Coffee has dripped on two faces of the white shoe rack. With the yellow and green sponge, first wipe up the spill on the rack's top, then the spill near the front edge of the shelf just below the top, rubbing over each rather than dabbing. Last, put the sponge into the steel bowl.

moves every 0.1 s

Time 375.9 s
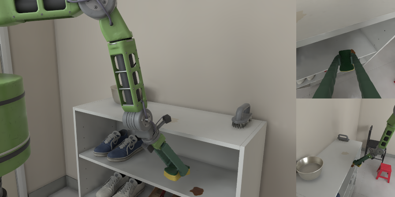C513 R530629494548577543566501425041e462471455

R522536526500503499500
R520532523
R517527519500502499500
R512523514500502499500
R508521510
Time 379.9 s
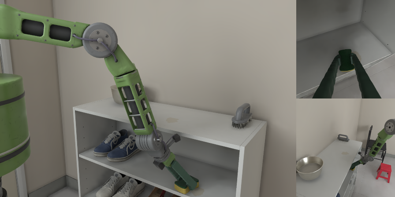C513 R541651505550576541563500423042e460500465

R496493498
R493483494
R486471490
R478464487
R471462485
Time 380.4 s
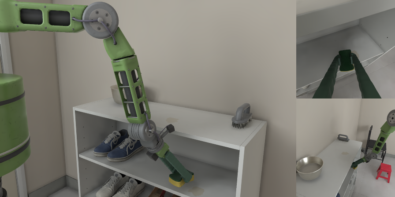C513 R535640501550576541563500422041e462485463

R467463484
R466463484
R466463485
R466463486
R466463486
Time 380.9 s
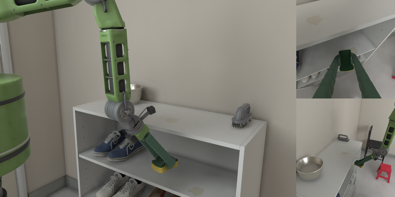C513 R517619493551576540563499422041e460461458

R468460490
R471458496
R474456502
R476454508
R479453512
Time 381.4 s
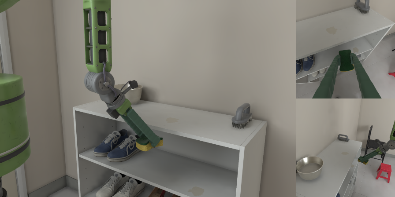C513 R500593492550576540563499422041e451436457

R480454515
R481457520
R482460525500499501500
R486467531499496501500
R488476536498493501500
